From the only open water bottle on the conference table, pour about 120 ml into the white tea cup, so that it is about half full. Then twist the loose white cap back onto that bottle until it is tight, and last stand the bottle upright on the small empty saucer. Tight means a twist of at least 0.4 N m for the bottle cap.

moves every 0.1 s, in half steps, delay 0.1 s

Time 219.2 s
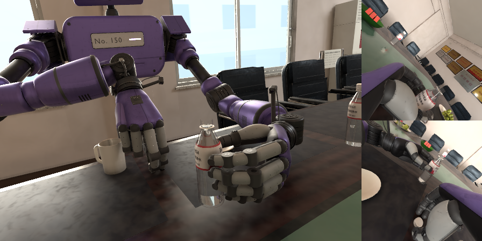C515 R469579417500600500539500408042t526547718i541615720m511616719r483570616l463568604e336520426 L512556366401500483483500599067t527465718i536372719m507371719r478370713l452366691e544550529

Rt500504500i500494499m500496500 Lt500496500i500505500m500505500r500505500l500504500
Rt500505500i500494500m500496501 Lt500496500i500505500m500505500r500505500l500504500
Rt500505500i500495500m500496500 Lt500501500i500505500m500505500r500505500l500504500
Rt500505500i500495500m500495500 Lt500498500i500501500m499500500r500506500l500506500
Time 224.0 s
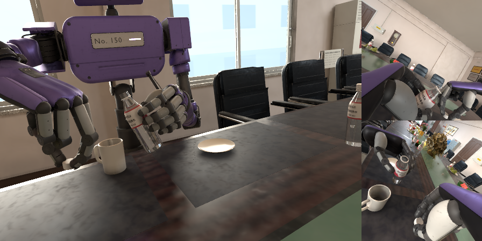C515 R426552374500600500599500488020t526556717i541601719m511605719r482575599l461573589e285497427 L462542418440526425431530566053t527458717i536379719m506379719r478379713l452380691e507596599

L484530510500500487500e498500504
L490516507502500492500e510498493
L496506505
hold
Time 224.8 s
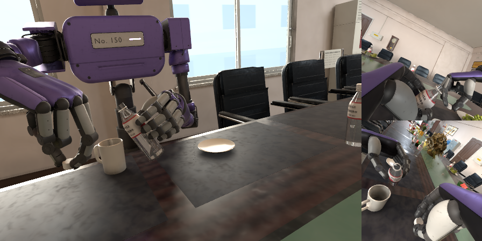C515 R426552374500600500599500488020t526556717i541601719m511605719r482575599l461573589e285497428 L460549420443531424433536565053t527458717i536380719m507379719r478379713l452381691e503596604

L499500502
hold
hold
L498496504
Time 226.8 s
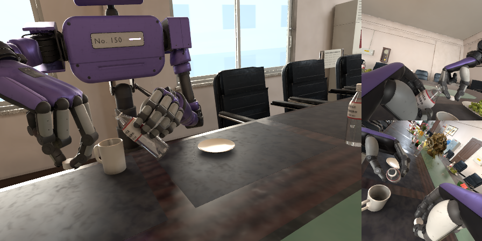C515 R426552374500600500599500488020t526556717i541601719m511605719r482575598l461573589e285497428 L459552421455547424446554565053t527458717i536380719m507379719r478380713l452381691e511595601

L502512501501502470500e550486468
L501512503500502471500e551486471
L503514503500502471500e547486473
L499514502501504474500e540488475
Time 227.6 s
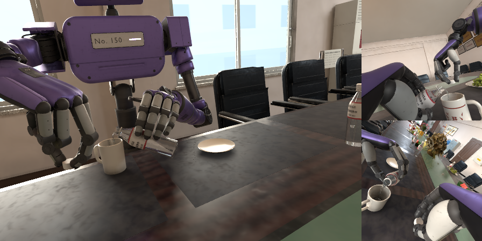C515 R426552374500600500599500488020t526556717i541601719m511605719r482575598l461573589e285497427 L461558421477562425472570566053t528459717i536380719m507380719r478380713l452381691e524592595

L499488502502502486500
L497488501500502487500
L497490503500502487500
L496492505501502487500
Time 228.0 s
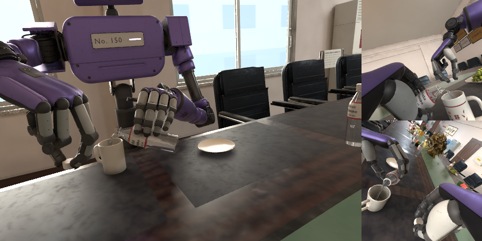C515 R426552374500600500599500488020t526556717i541601719m511605719r482575598l461573589e285497427 L461557421483564425480572566053t528459718i536380719m507380719r478381713l452381691e527590591

L497488503501500489500
L497488503501500489500
L497488503499502488500
L498488504501502489500
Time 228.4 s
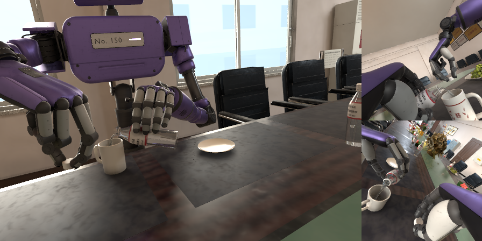C515 R426552374500600500599500488020t526556717i541601719m511605719r482575598l461573589e285497427 L461555421489566425486573567053t528459718i536380719m507380719r478381713l452381691e528589587

L497490503500502491500
L495488502500500491500
L497492503501500494500e511490476
L498494504500500496500e513490482
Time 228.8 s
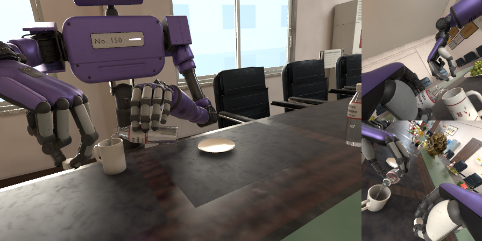C515 R426552374500600500599500488020t526556717i541601719m511605719r482575598l461573589e285497427 L461554421493566426491574567053t528459718i536380719m507380719r478381713l452381691e530588585

hold
hold
hold
hold
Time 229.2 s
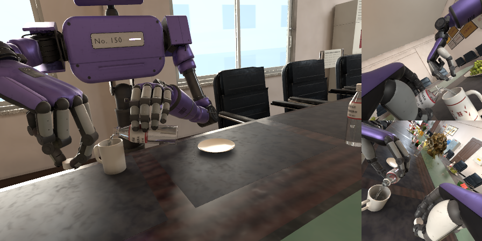C515 R426552374500600500599500488020t526556717i541601719m511605719r482575598l461573589e285497427 L461554421494567426492574567053t528459718i536380719m507380719r478381713l452381691e531588584

hold
hold
L499494502500500496500
L497492503501500494500
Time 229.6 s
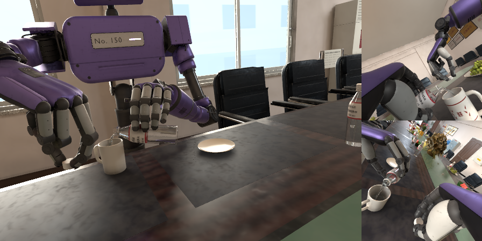C515 R426552374500600500599500488020t526556717i541601719m511605719r482575598l461573589e285497427 L461554421494567426492574567053t528459718i536380719m507380719r478381713l452381691e531588584

L497492503501500494500
L497492503499500493500
hold
hold
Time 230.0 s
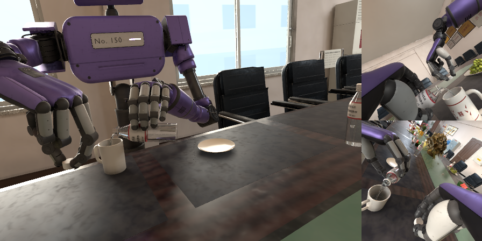C515 R426552374500600500599500488020t526556717i541601719m511605719r482575598l461573589e285497427 L461553421497567425495574567053t528459718i536380719m507380719r478381713l452381691e531587582

hold
hold
hold
hold
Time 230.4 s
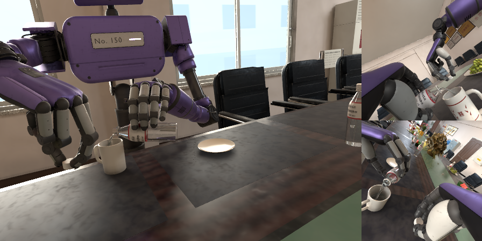C515 R426552374500600500599500488020t526556717i541601719m511605719r482575598l461573589e285497427 L461553421497567425495574567053t528459718i536380719m507380719r478381713l452381691e531587582

hold
L501502503500500504500
L503506503499500511500
L505512504500500520500
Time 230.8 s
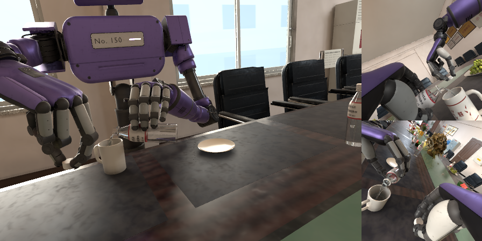C515 R426552374500600500599500488020t526556717i541601719m511605719r482575598l461573589e285497427 L461553421495567426493574567053t528459718i536380719m507380719r478381713l452381691e531587582

L503516503500500524500
L503516503498500528500
L503514503497498530500e479512532
L503506503498498532500e473512525
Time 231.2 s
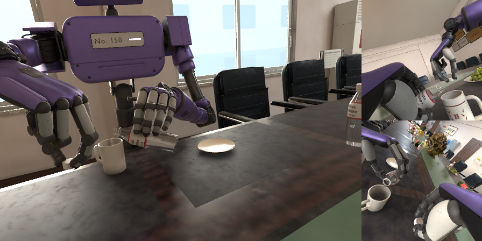C515 R426552374500600500599500488020t526556717i541601719m511605719r482575598l461573589e285497427 L461557421481564426479571567053t528459718i536380719m507380719r478381713l452381691e528590590

L499498502499498530500e470512517
L499496502499496517500
hold
Rt503528491m499484492
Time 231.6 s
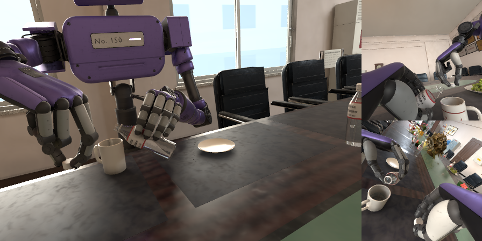C515 R426552374500600500599500488020t526556717i541601719m511605719r482575598l461573589e285497427 L461558421469559425465566567053t528459718i536380719m507380719r478381713l452381691e523592596

hold
hold
hold
hold
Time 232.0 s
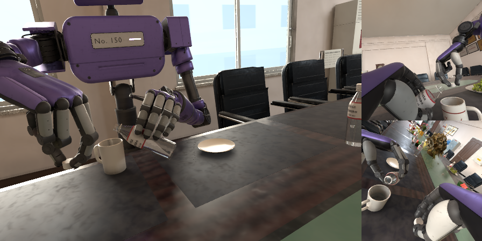C515 R426552374500600500599500488020t527556717i541601719m511604719r482575598l461573589e285497427 L461557421471559425465566566053t528459718i536380719m507380719r478381713l452381691e522593596

hold
hold
hold
L501494503499502506500
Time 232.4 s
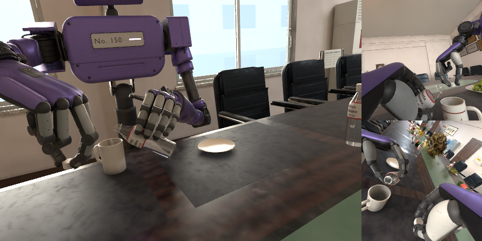C515 R426552374500600500599500488020t527556717i541601719m511604719r482575598l461573589e285497427 L461557421471559425465566566053t528459718i536380719m507380719r478381713l452381691e521593596

L505490503500502513500
L510486502499500522500e500500500
R500496504 L512484503498500528500e490502507
R509486513500496500500 L512484503497500531500e485504509
